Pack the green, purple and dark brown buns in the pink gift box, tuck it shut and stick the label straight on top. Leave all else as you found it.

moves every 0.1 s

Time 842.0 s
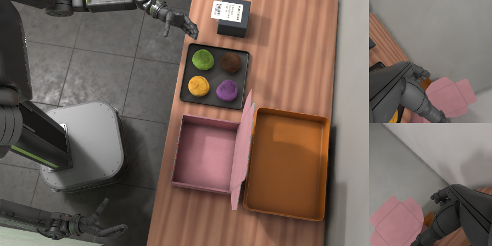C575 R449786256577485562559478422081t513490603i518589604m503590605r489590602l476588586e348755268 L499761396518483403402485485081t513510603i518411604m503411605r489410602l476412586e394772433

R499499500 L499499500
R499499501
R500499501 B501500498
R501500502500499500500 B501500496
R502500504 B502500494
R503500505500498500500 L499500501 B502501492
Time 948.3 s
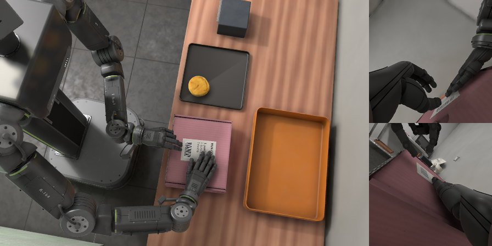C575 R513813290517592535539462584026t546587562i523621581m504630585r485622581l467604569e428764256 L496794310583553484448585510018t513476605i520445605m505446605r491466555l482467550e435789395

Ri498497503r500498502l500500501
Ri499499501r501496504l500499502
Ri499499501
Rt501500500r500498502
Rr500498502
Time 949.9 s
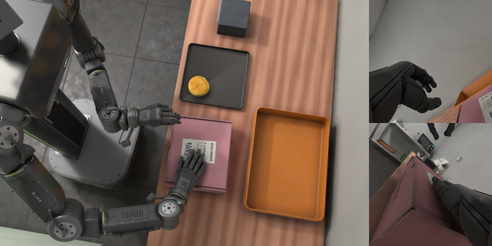C575 R505812292516593533539464584025t546587562i523621581m504630585r485622581l467603572e419767252 L495778328585553504447585497018t513476605i520445605m505446605r491466555l482467550e417792395

R499485501m500499501r500499501 L501487529500488500500
R490481503m500499502 L500491518500492499500
R475484504
R471499504
R479515503
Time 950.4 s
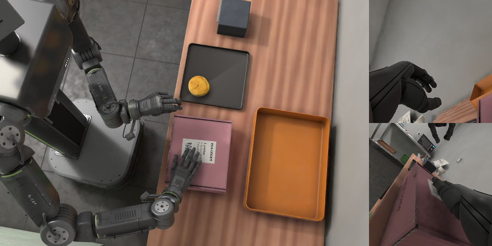C575 R499808292516593532539464585025t546587562i523621581m504629586r485622582l467603572e413766248 L496774338583553516448585490018t513476605i520445605m505446605r491466555l482467550e415792394

R490520503
R497515502
R500500502m500501499
R499487502
R500477501
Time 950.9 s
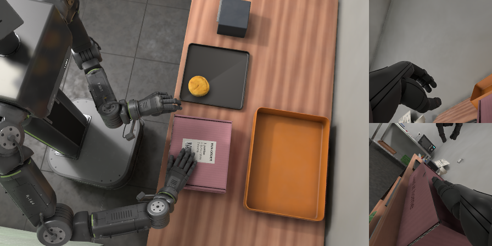C575 R497812293516593533539463584026t546587562i523621581m504631584r485622581l467603572e411767248 L496774338583553516448585490018t513476605i520445605m505446605r491466555l482467550e415792394

R500472500
R504467496m500500499
R511462490e511484491
R519457482m500499501e518481492
R525454477e523479494
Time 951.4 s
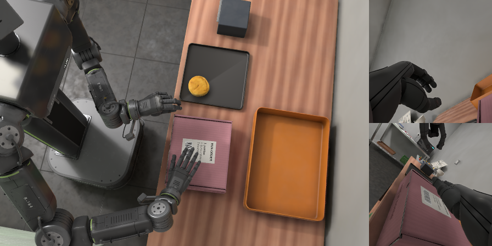C575 R500798289515593532539464585025t546587562i523621581m504630584r485622582l467603572e414761244 L496774337583553516448585490018t513476605i520445605m505446605r491466555l482467550e415793394

R525456477
R523461479
R518469483
R513477488
R507485493
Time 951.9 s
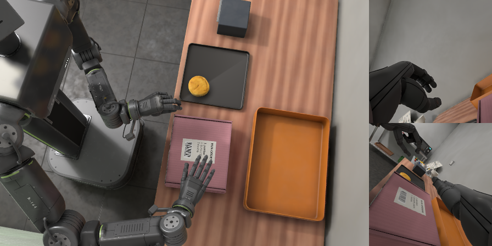C575 R509784281515593533539464585025t546587562i523621581m504629586r485622582l467603572e422755244 L496774337583553516448585490018t513476605i520445605m505446605r491466555l482467550e415793394

R503492497
hold
hold
hold
hold
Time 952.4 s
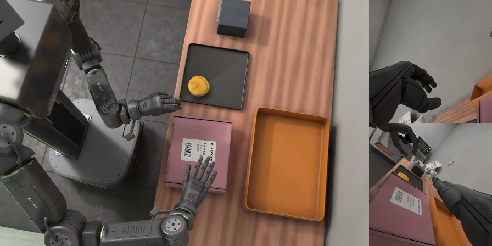C575 R510781280515593533539464585025t546587562i523621581m504629586r485622582l467603572e424754244 L496774337583553516448585490018t513476605i520445605m505446605r491466555l482467550e415793394

hold
hold
hold
hold
hold
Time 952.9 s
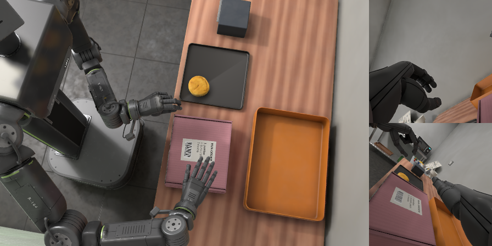C575 R510781280515593533539464585025t546587562i523621581m504629586r485622582l467603572e423754244 L496774337583553516448585490018t513476605i520445605m505446605r491466555l482467550e415793394

done
